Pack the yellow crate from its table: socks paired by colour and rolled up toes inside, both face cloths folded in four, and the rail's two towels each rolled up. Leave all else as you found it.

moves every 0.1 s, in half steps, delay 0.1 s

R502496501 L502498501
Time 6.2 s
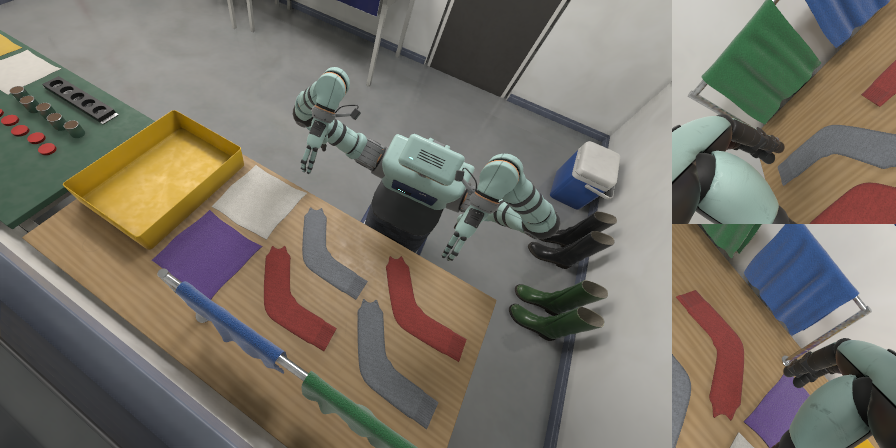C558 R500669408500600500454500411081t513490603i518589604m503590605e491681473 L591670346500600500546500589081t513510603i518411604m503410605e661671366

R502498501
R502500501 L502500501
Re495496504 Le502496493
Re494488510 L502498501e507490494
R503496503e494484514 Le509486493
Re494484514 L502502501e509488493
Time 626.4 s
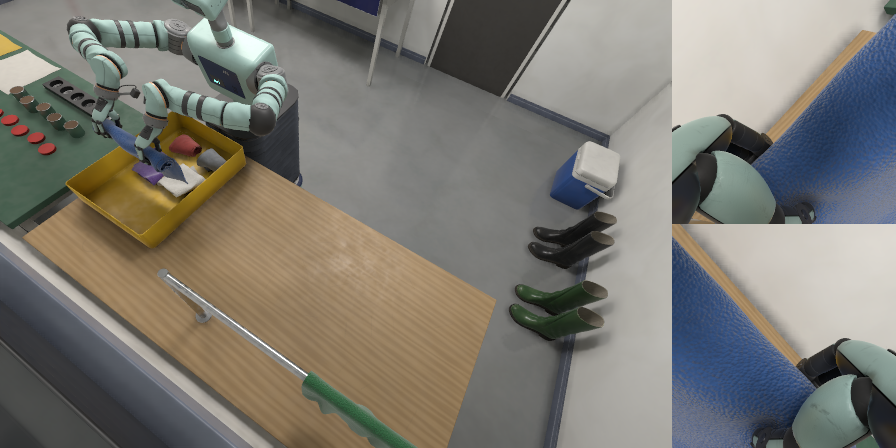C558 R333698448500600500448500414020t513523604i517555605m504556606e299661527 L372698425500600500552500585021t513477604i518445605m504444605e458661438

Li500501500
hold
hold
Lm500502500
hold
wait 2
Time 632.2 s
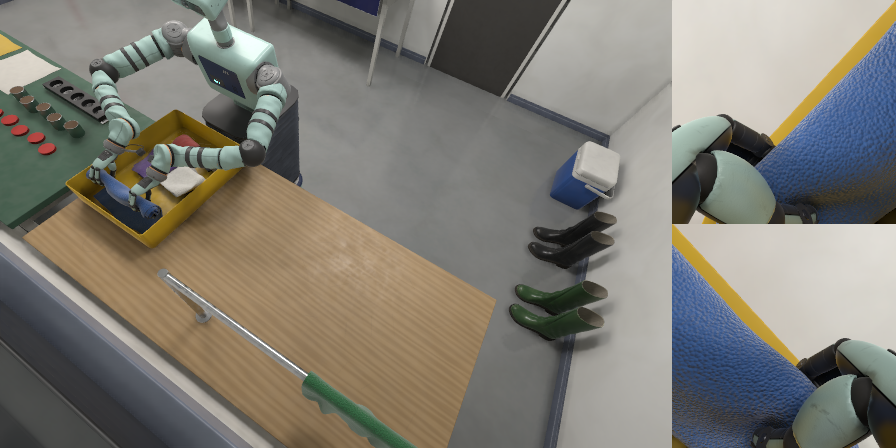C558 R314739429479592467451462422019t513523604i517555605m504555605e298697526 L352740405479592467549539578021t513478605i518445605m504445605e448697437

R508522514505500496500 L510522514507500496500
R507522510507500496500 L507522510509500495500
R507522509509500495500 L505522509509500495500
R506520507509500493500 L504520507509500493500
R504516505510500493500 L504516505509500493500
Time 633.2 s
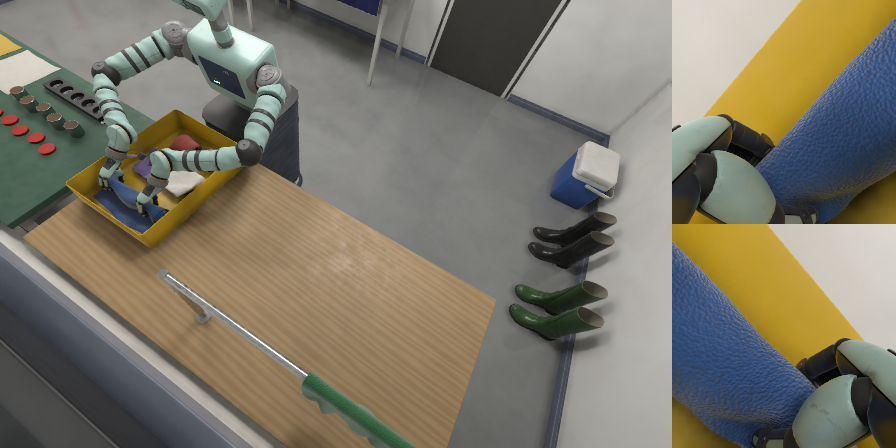C558 R316750431494599491447489416019t513523604i517555605m504555605e301697523 L354750407494599490553512584021t513479605i518445605m504445605e443697438

R492500488521500486500 L492500488521500486500
R492500488521500486500 L492500488521500486500
R492500488518500489500 L492500488520500488500
R492498488516500491500 L492498488516500489500
R493498490512500492500 L492496488512500492500
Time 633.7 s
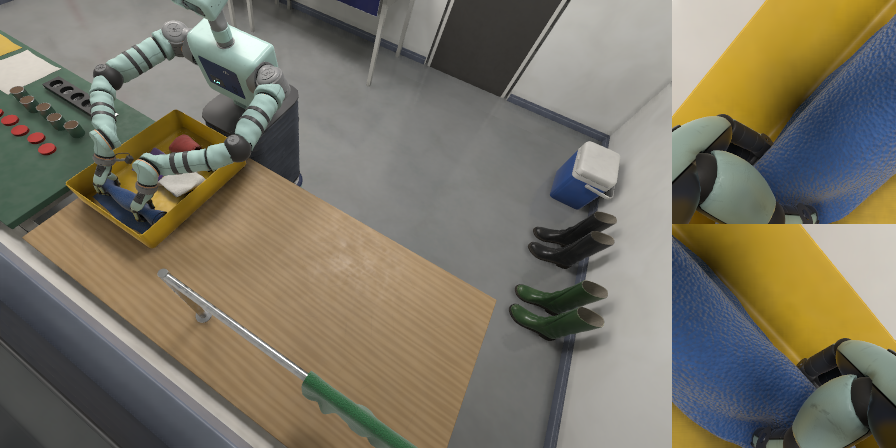C558 R314751428505600508447509416020t513523604i517555605m504555605e305695517 L352751404505600508553491584021t513479605i518445605m504445605e435695440

R496496493507500494500 L496498493509500495500
hold
R501496502
hold
L501496502
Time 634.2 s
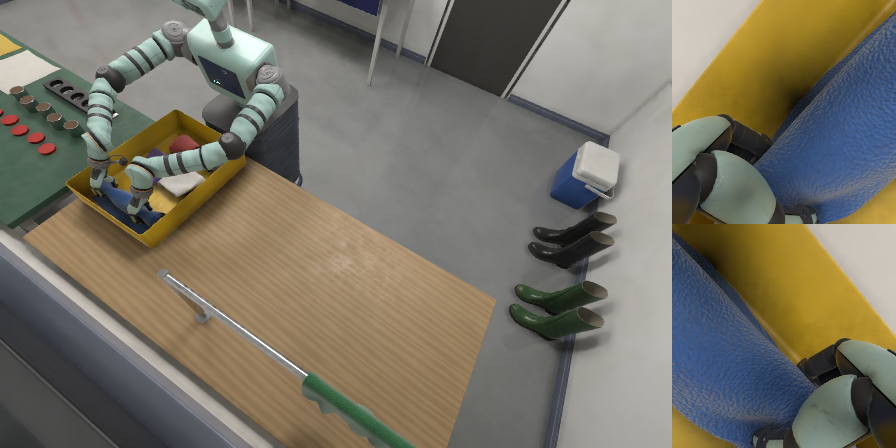C558 R313751426508599513448515416019t513523604i517555605m504555605e309695514 L351751402508599513553484584021t513479605i518445605m504445605e430695441

hold
hold
hold
R501496502499500502500t500501500i501500500m500501500 L502496501498500501500i500500501m500499500
Rt500496500i500505500m500505500 L502496501496498501500t499503499i500495500m500494500
R501496502497500503500t500498500i500504500m500503500 L502496501495500504500t499501499i500497500m500497500
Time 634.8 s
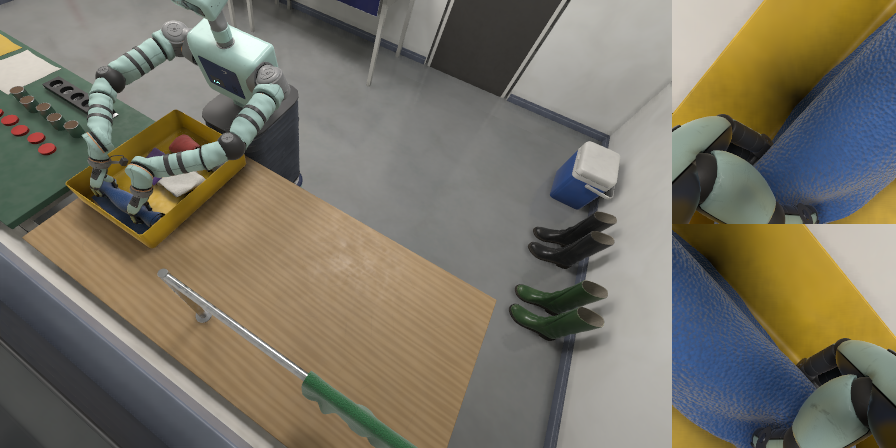C558 R313751426507599512448514416022t513522604i518556605m504556605e309695514 L351751402508599512552486584023t513479605i518444606m504444605e430695441

R501496502495500504500t500492500i500509500m500508500 L503496503495500504500t500506499i500492499m500493500
R501496504495500504500t500496500i500503500m500502500 L502496501495500504500t500503500i500498500m500498500
R501496504495500504500t500491500i500506500m500506500e500496500 L502496501495500504500t500508500i500494500m500493500
R501496502495500504500t500496500i500501500m500502500 L503496503495500504500t500503500i500498500m500497500
R501494502t500492500i500506500m500507500 L501496504495500504500t500507500i500493500m500492500
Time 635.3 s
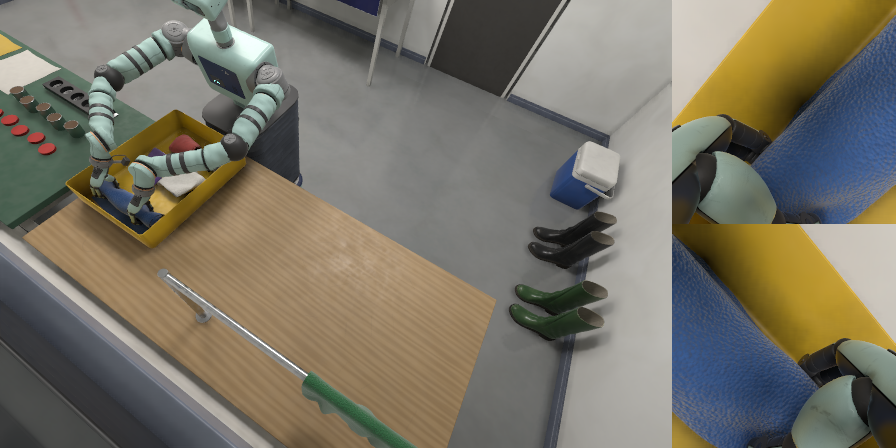C558 R313751426504600508447509416037t513514604i518564605m503563606e307695515 L351751402505600507553491585037t513486604i518437605m504437605e433695441

R501496504497500503500t500499500i500502500m500502500 L502494501494500502500t500501500i500498500m500498500
R501492504495500504500t500495500i500507500m500506500 L503490503495500504500t500505500i500494500m500494500
R501488504495500504500t500499500i500503500m500502500 L501488504495500504500t500502500i500498500m500498500
R503480503494500502500t500496500i500505500m500505500 L501480504495500504500t500504500i500495500m500496500e501488498
R503472503495500504500t500499500i500502500m500502500 L503472503495500504500t500502500i500498500m500499500
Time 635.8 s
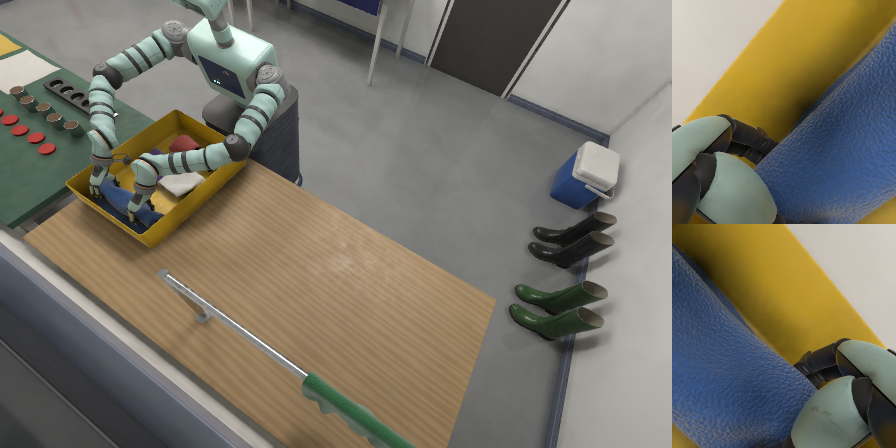C558 R313749426502600503447503415049t513508605i518570605m503570606e305694517 L351749402501600502553498585049t513491604i518430605m504430605e435693440

R501466504495500504500t500497500i500503500m500503500 L503466503497500503500t500503500i500497500m500497500
R503462503495500504500m500502500 L503462503497500503500
R503460503495500504500t500498500i500502500m500502500 L501460504495500504500t500502500i500498500
R501460504495500504500i500501500 L503460503495500504500
R504458507 L504458507496500501500
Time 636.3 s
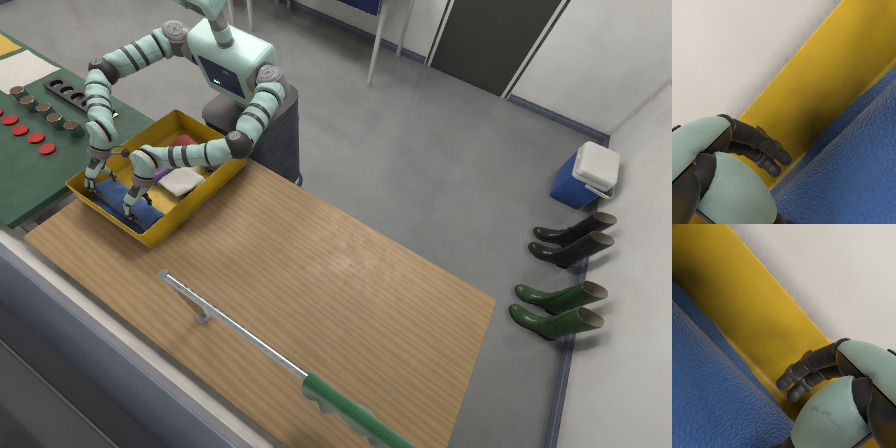C558 R313740426498600498447498415055t513506605i518573605m503573606e303690518 L351740402499600498553503585055t513494604i518427605m504427605e437690438

R507456509498500501500t500501500i500499500 L507456509498500501500i500501500
R508452512498500501500 L510454512498500501500
R511450516498500501500 L511452518498500501500t500498500
R512452520498500501500m500499500 L512450520499500502500t500499500m500501500
R515454523499500502500 L512452521499500502500m500501500
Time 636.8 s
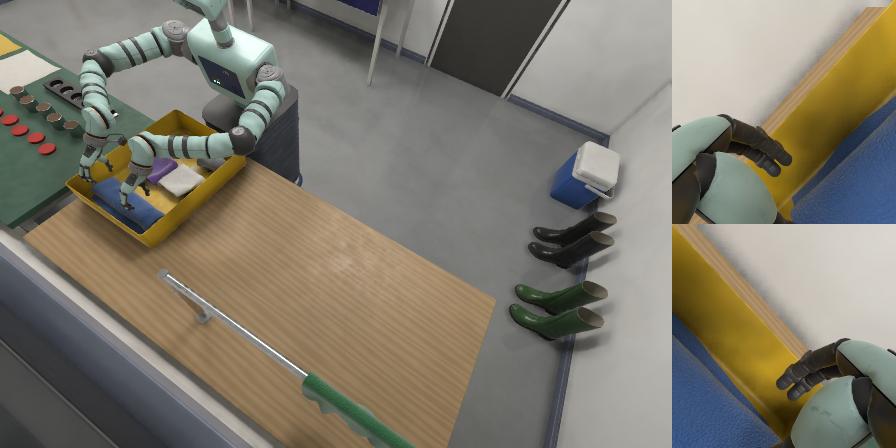C558 R315727429497600496447495415054t513506605i518572605m503573606e300683521 L353727405497600495553506585054t513494604i518428605m504427605e442683437

R515458523499500502500t500505500i500497500m500498500 L515458523498500501500t500499500
R515464525498500501500t500501500i500499500 L517464524498500501500
R516468527498500501500t500504500i500497500e493476510 L518468526498500501500i500501500m500501500
R518470528t500499500i500499500 L519470530498500501500m500501500
R522470533498500501500 L522470533498500501500t500495500i500503500m500502500e518476499
